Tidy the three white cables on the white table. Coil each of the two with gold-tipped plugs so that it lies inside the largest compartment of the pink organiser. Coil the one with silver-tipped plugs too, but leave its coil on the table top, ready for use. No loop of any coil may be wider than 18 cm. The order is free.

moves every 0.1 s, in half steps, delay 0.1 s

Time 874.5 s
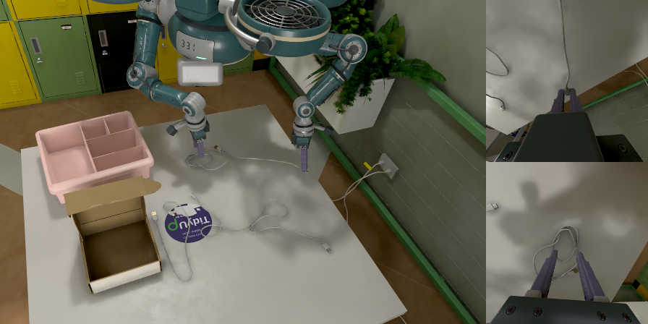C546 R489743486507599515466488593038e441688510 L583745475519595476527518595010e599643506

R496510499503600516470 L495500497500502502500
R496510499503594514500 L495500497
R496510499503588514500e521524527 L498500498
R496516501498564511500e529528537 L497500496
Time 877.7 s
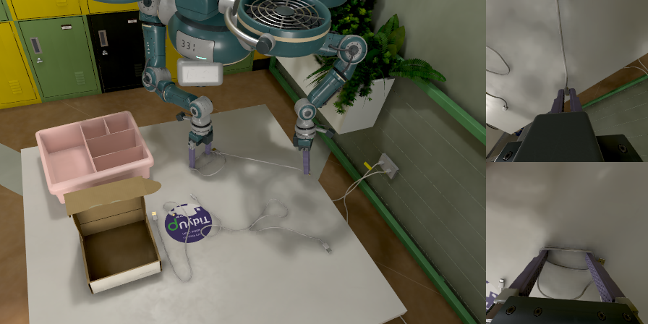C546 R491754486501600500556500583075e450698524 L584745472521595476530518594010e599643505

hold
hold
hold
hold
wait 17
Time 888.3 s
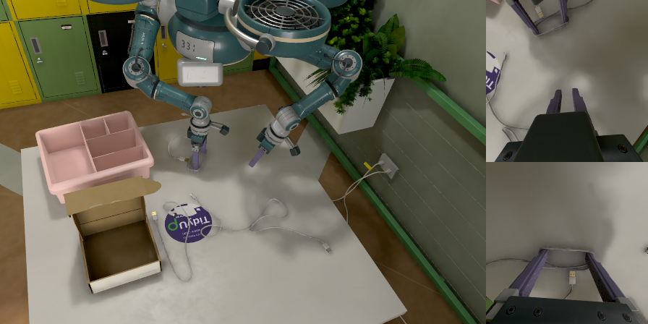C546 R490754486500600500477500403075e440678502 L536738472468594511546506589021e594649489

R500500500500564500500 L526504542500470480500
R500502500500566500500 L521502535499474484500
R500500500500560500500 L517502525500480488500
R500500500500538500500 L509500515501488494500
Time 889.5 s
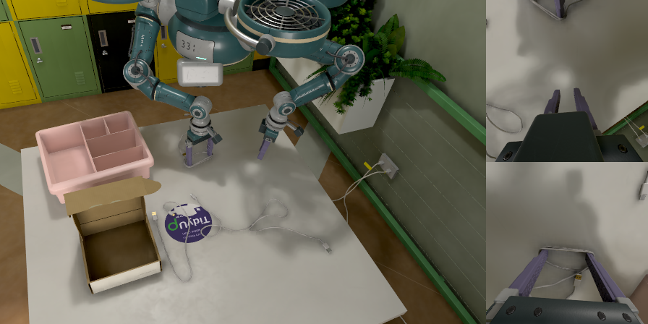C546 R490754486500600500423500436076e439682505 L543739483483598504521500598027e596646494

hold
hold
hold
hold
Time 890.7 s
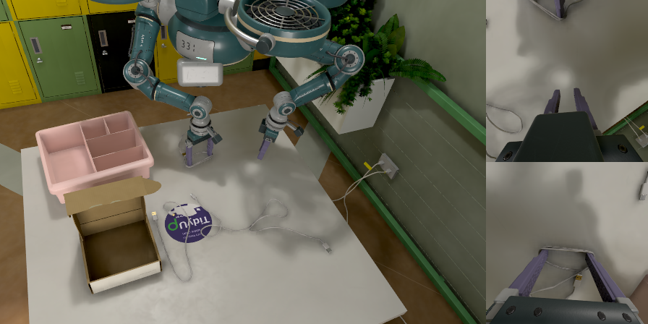C546 R490754486500600500423500436076e439682505 L543739483483598504521500598027e596646494

hold
hold
R500502500
Re503500504 L500494500e500496502
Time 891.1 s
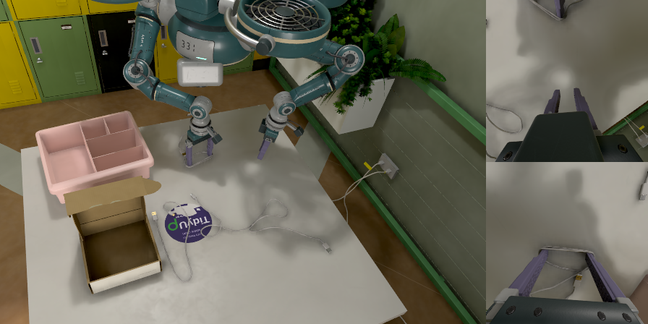C546 R490754486500600500423500436076e439682505 L543739483483598504521500598027e596646494

Re505494505 L500486500e500486502
Re507486507 L500478500e500476500
R500502500e510480508 L500472500e500470500
Re512476510 L500466500e500464500
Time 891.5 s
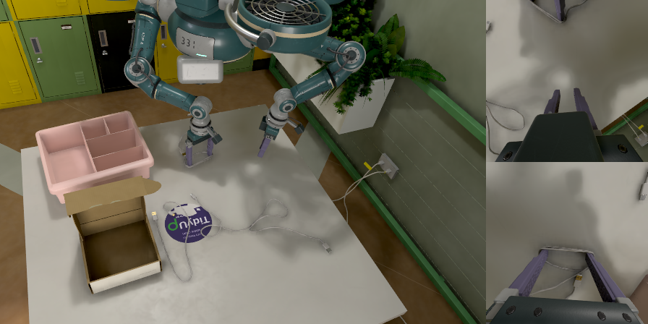C546 R490754486500600500423500436076e440681506 L543735483483598504521500598027e596644494

Re512474510 L500462498e500462500
Re514474510 L500462500e500462500
Re514476510 L500466500e500464500
Re512480510 L500470500e500468500
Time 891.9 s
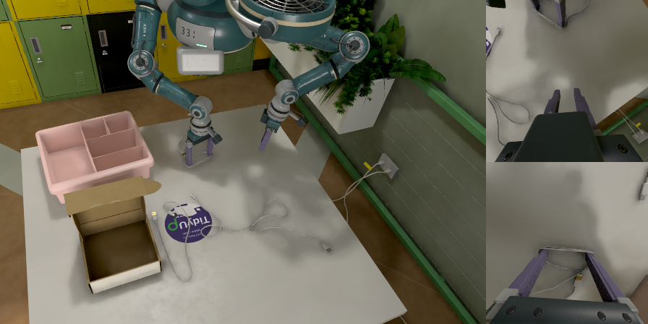C546 R490754486500600500423500436076e443675508 L543727483483598504521500598027e596636494

R500500500e509484506 L500476500e500474500
Re507488505 L500484502e500482500
L500492500
hold
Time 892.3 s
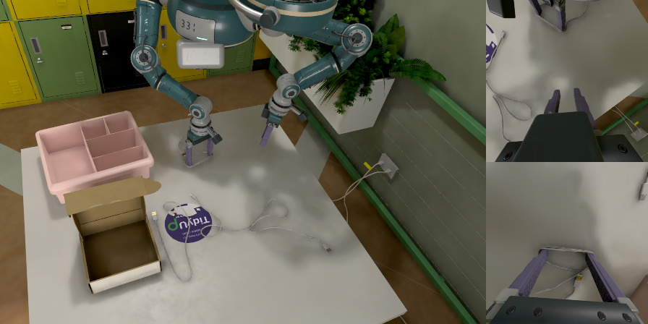C546 R490754486500600500423500436076e445672510 L543723483483598504521500598027e596630494

hold
hold
R497500492 L487512506496510501500
R491500483 L474526515494524501500
R485500476 L458544526490540502500
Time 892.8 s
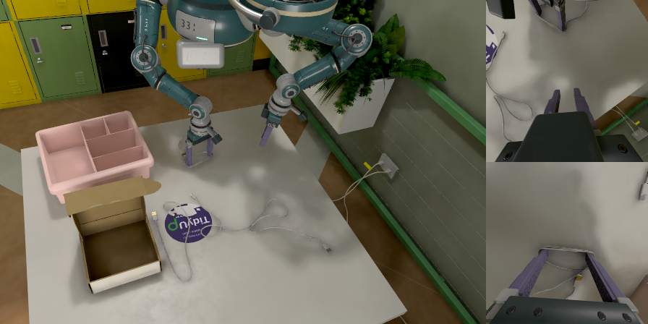C546 R490754486500600500423500436076e445671510 L543723483483599503522500598027e595631493

R485500474 L447558532488550500500
R485500472 L436560540488554500500
R484500470 L431552543490552502500e442588464
R486500470 L428536552496548501500e447590487
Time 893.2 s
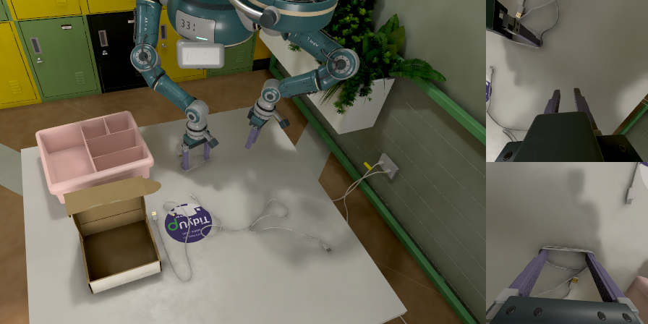C546 R487754480500600500423500436076e446670508 L531735490483599501554508584027e586644480

R487500474500502500500 L428520560502542500500e443586498
R487500476 L423514565504540499500
R490500481 L423512565504538499500
R494500489 L425510567504538497500
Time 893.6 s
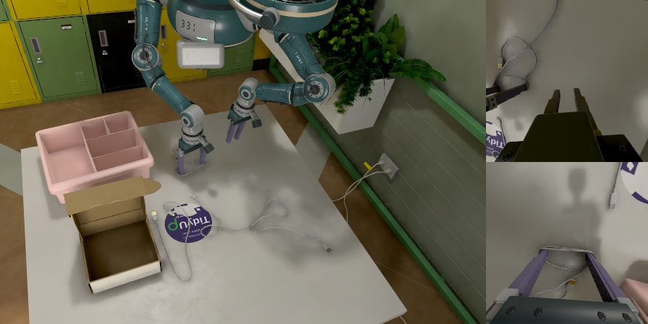C546 R484754474500600501423500436076e447669507 L516741502484599506579509561027e573663478

L427510566504536497500
L427510568504534497500e394548510
L430508570503532495500
L430508570505532495500
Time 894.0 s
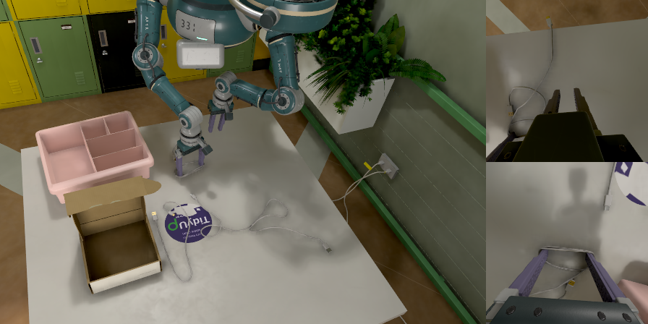C546 R483754473500600500423500436076e448668507 L500743517489599512592505538027e552676479

L434508569505530495500e396518530
L447506555503524495500e413506524
L462502536502518498500
L481500520
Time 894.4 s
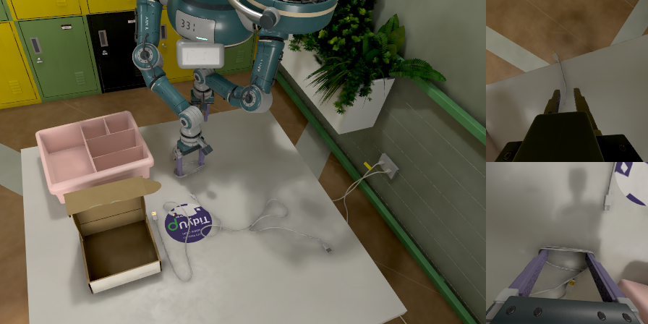C546 R483754473500600500423500436076e448668507 L487745529496599516598501519027e530680485

hold
hold
hold
L494504513498492498500
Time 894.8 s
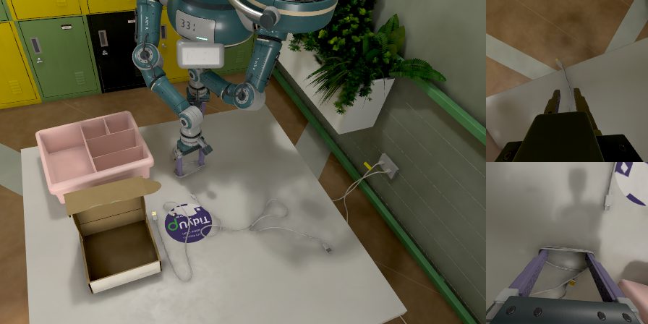C546 R483754473500600500423500436076e448668507 L484745533498599517599500514027e527680487

L489508528494482499500
L484510544491474498500
L483510550489468498500
L481514550489468498500
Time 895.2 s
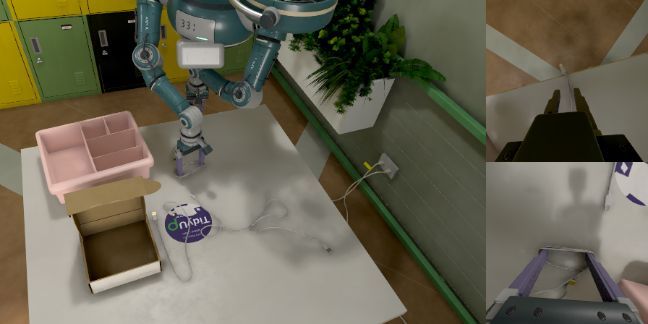C546 R483754473500600500423500436076e448668507 L482747538497599513597500525027e524683493

L484518544491472498500
L489528527496484499500
L496536509498494500497
L500532500500498500497
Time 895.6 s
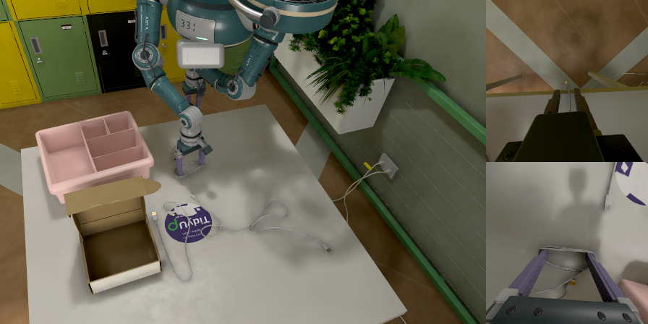C546 R483754473500600500423500436076e448668507 L478751547497600506590500543027e520685505

L500522500500500500497
L500510502500500502497
hold
hold
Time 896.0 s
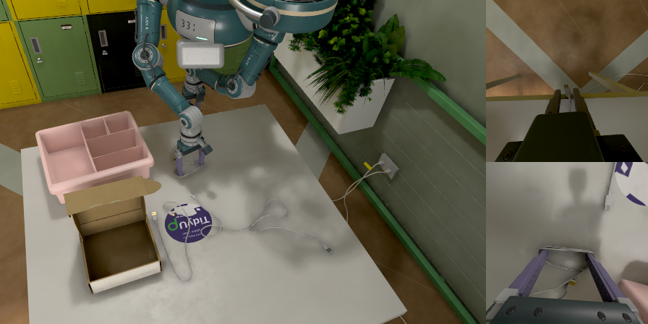C546 R483754473500600500423500436076e448668507 L478756547497600506590500544024e520685507

L500500498500500500476
hold
hold
L500500500
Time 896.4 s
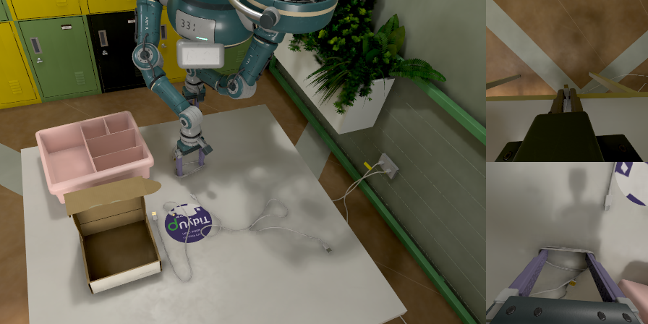C546 R483754473500600500423500436076e448668507 L478756547497600506590501544011e520685507

hold
hold
L500488500
R500500500500496500500 L502478500500504500500
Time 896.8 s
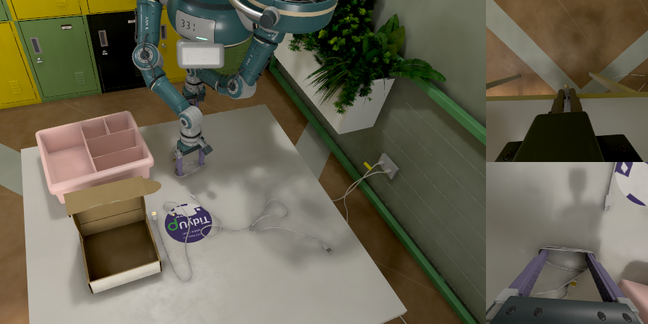C546 R483754473500600500423500436076e448668507 L478756547497600506590500544010e520685507

R500500502500472500500 L515482495497518507500
R503500504500448500500 L531492492496534513500
R503500504500436500500 L539498493496536511500
R503500504500434500500 L540500495497530505500
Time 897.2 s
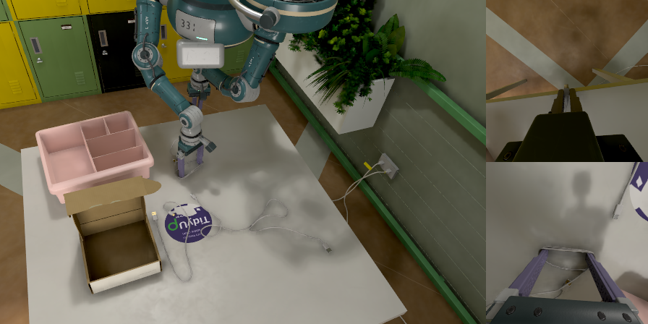C546 R484754474500600500441500419076e447668506 L483753546491600505596507529010e523686503

R501500504500434500500 L536500499498526500500e510496476
R503500504500434500500 L536502499500526500500
R501500504500434500500 L536502499500526500500
R501500506500440500500 L535500500498524500500
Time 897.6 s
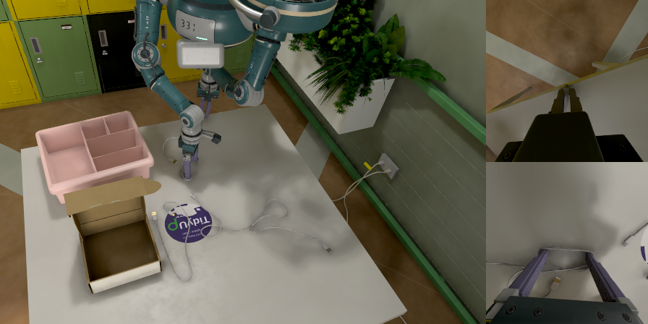C546 R484754474500600500487500401076e447667505 L491753546491599505599509509010e527685498

R501500504500462500500 L522500500
R500500500 L506500499500504498500
L500500500
R498500500500500500500 L498500500500500500500
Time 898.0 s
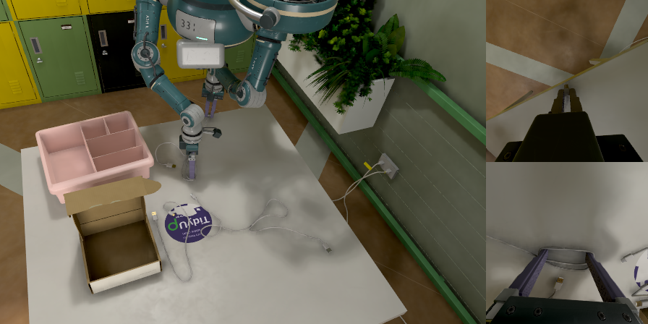C546 R484754475500600500510500400076e447666505 L494753546492600505600508500010e528685496

hold
R500500500
hold
hold
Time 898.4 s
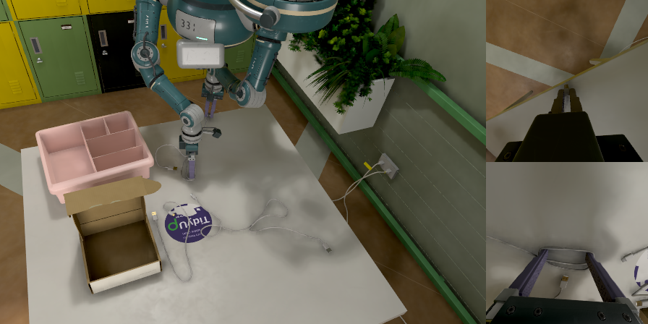C546 R484754475500600500510500400076e446666505 L494753546492600505600508500010e528685496

hold
R500500500500512500500 L541500488504522489500e503490473
R500500500500524500500 L581498477509542480500e511482447
R502500498500528500500 L599498465513552481500e526474432
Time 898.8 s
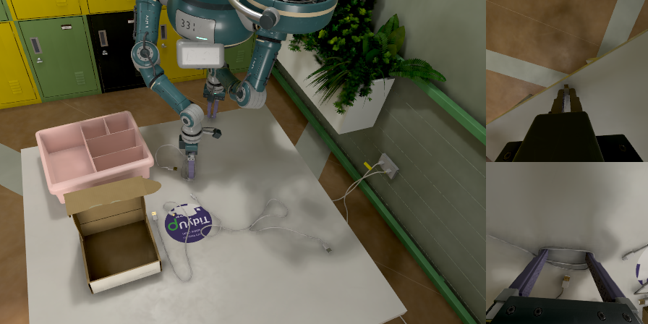C546 R484754475500600500504500400076e447666505 L500753544497600508599504490010e528684494

R500502500500528500500 L595498462516550487500e534466431
R500500500500528500500 L591498453517550491500e546462432
R500500500500528500500 L588498447517550491500e565462443
R502500502500532500500 L588498439511550494500e580464459
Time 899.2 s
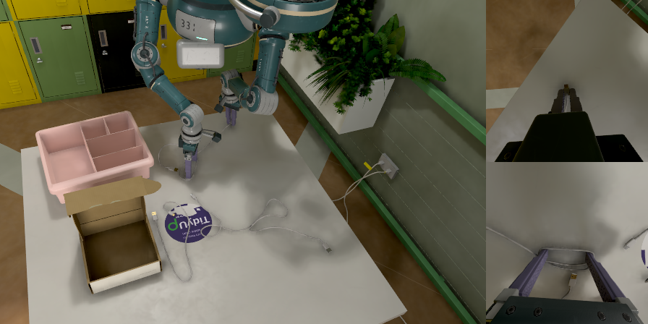C546 R484754475500600500483500401076e446667505 L520752535510598517589499454010e536677479

R503502504500538500500 L585500433504550497500e588462471
R501500504500540500500 L581500424500552500500e588458480
R501500504500538500500 L574498419500550500500e583452485
R501500504500538500500 L569498410500550500500e577448490
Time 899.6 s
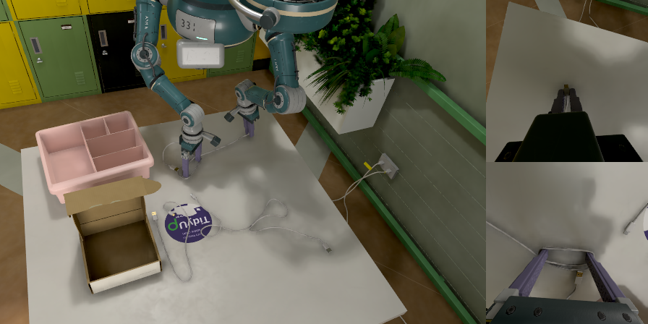C546 R484754475500600500457500410076e446668506 L537752520518597516566500425010e554669472

R503500506500536500500 L560498406498552500500e573448497
R504500511500526500500 L551498401495554507500e575446508
R507500517500514500500 L541500401495554515500e579442522
R508500521500508500500 L530500397494554521500e570444528
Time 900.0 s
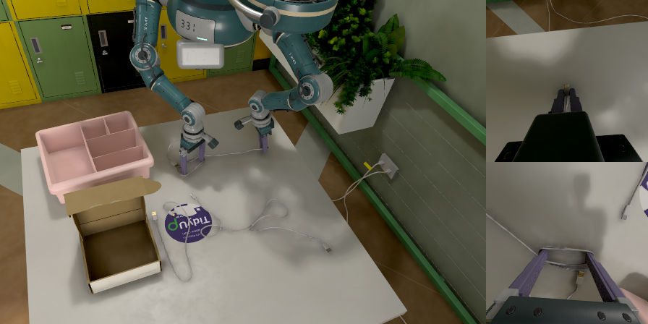C546 R485754477500600500438500421076e445669507 L549751500519598507534500406010e570657472

R508502523500508500500 L516498397494554521500e554452527
R508502523500508500500 L501498398498556521500e536464520
R508500521500502500500 L491498408500552520500e521478512
R505500517500472502500 L477496443500534522500e512488508
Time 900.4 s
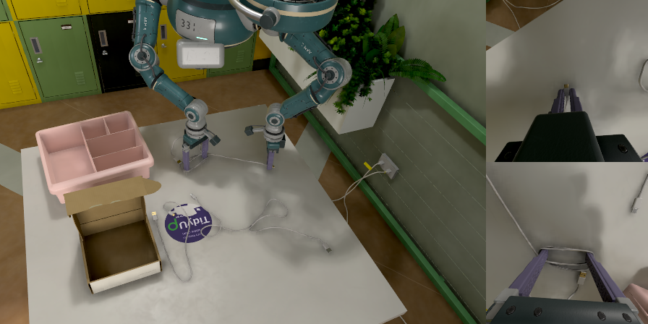C546 R487754482501600499434500425076e444670508 L552751479504600500496500400010e582647477

R503500514500440502500 L470496479500518522500
R502500512502424502500 L468498502502510522500
R502502512502418502500 L467498506504508522500
R502502512500418502500 L469496508504506520500
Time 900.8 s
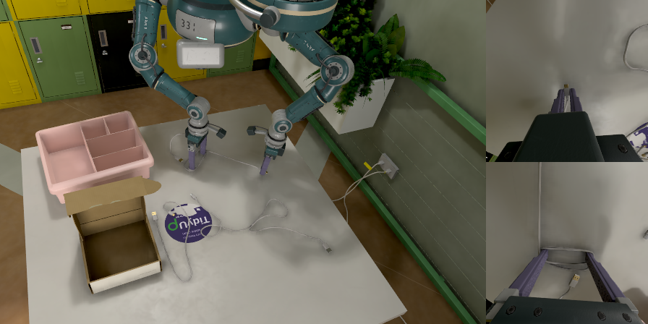C546 R489754485500600500469500405075e444669507 L545750474487599502482499402010e584645478

R500500512500422502500 L473498509506506519500
R497500507500450502500 L485500507504504511500
R494502503
hold
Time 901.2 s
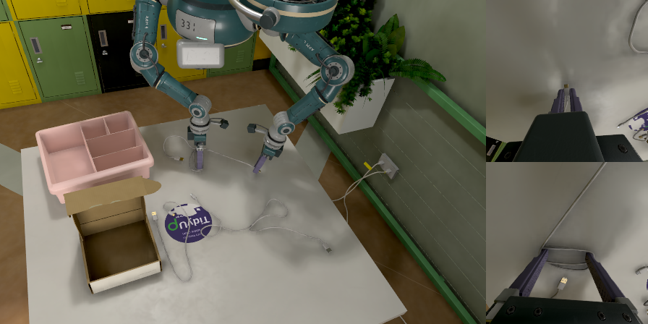C546 R490754486500600499512499401075e445667506 L540750475475597504479499402010e584645478

hold
hold
hold
hold
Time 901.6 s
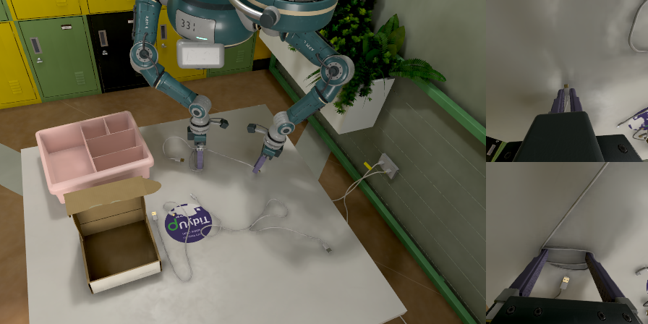C546 R490754486500600499512499401075e445667506 L540750475475597505479499402010e584645478

hold
hold
R494502501500460502500 L487500496503506504500
R494502501500422502500 L468498490504512509500
R492500499500406502500 L463498487504516511500e483506483
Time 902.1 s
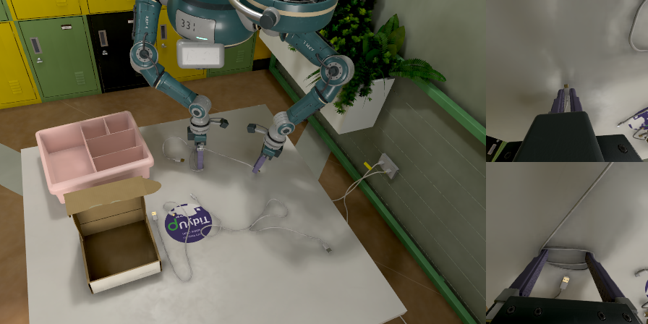C546 R490754486501600499514499401075e445667505 L539750475475597505478499402010e583645477

R492502501502406502500 L467498486504516511500e486508488
R494502503500406502500 L475498486505516513500e488508492
R492502501500406502500e500498498 L479498488506516513500
R492502501501406504500 L479498488506514511500
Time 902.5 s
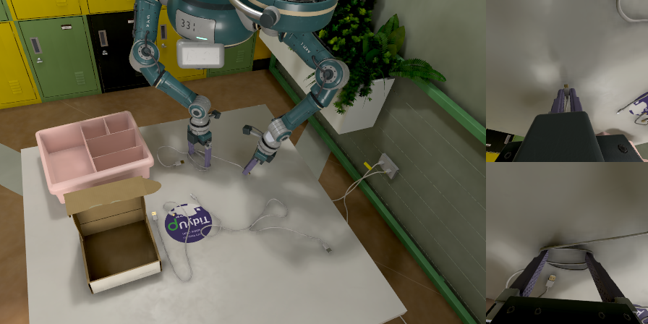C546 R490754486501600500571499430074e446664503 L531749472466594511468499405010e580647474

R490502502501408504500e500502500 L476496490506516511500
R494502501500408502500e498502500 L469496496506516513500
R492502503500410502500 L459496499506518513500
R493502505500424502500e498502502 L448498495506528511500
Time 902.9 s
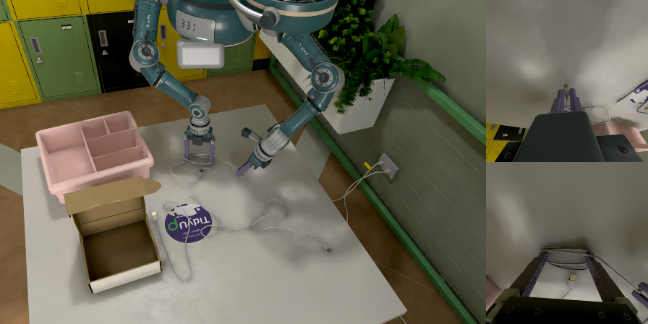C546 R490754486501600500600499497074e445664503 L524748469458589520456499410010e577650473

R493502505500438502500e497506505 L441498491503538508500
R491504506500444502500e498502500 L436500494501544508500
R495502505500446502500e501496496 L436500498501546508500
R497502507502446502500 L440498503503546508500
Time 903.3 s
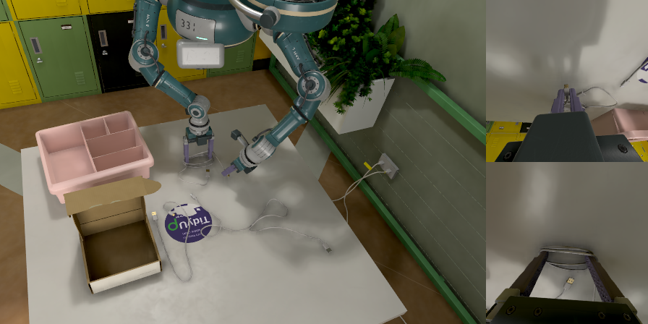C546 R489754486501600499591500543074e445664503 L512748468458585533435498424010e567655468

R497502507502444502500 L441498509503546508500
R498502509500444500500 L446498514503544508500
R499500508500446500500 L452498515503544506500
R499500508502446500500 L458498516503546506500
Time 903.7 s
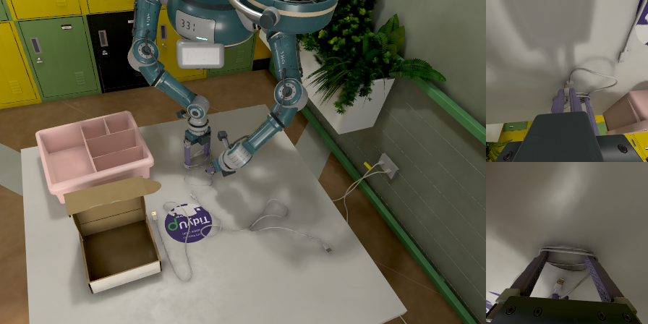C546 R488754486500600499569500572073e445662502 L500749470467581548414495449010e552661465

R499502508502448502500 L464498513503542506500
R501502508502466500500 L479498508503526504500
L492498501
R505502507500494500500 L500498498500502500500
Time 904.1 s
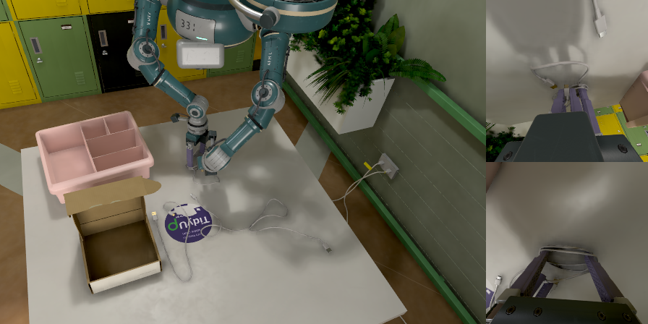C546 R487754486500600500543500590073e445661501 L493749473478579557404492474010e537664466

hold
hold
hold
hold
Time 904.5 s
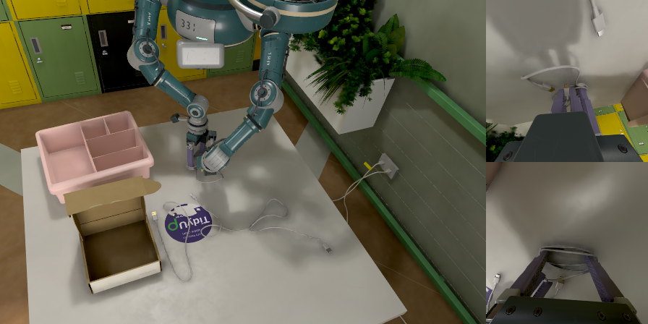C546 R487754486500600499542501591073e446661501 L493749474479579558403492475010e537664466

hold
hold
hold
hold
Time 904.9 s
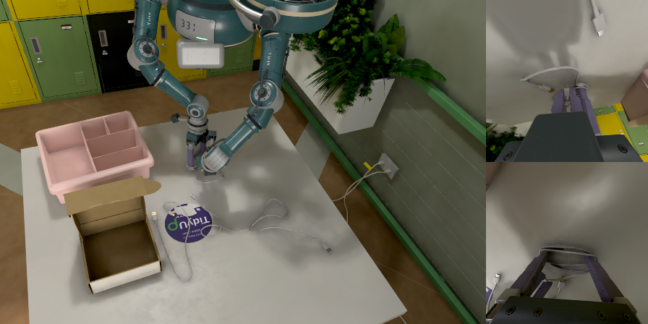C546 R487754486500600499542501591073e446661501 L493749474479579558403492475010e537664466

L502498498
L519500503500490500500
L536500508498480500500
L545498512498472502500
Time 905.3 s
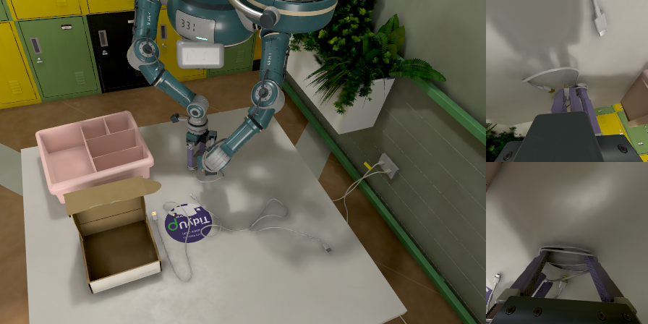C546 R487754486500600499542501591073e446661501 L494749474477579557404492473010e540664466

L541498515500470502520
L527498513502480502500
hold
hold
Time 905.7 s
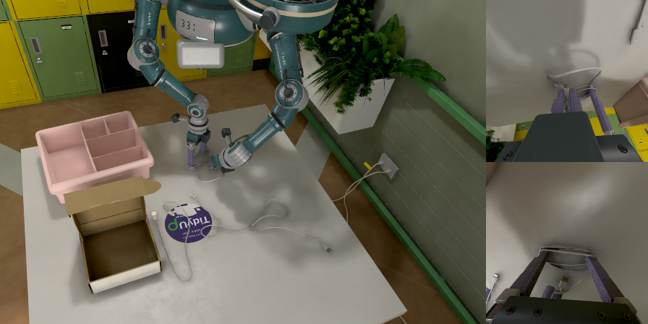C546 R488754487500600500542500591074e446661501 L502749476466579550411490456010e555661467

R500500500
R500500500500500500500
L502498502500500498500
L510492486499494496500
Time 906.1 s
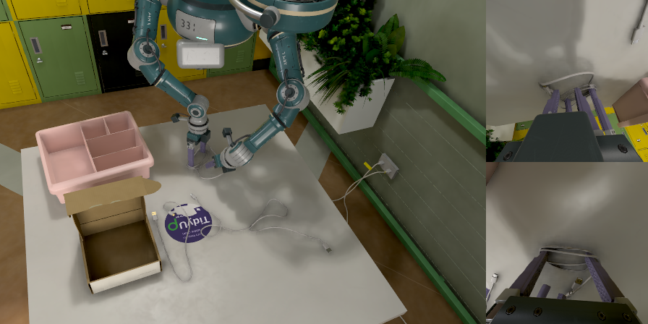C546 R488754487500600500541500591074e446661501 L502748476465579551411490455030e555661467

L520484468499486492500
L532476451499474486500
L539474446502460479500
L537480459513442471500e528468495
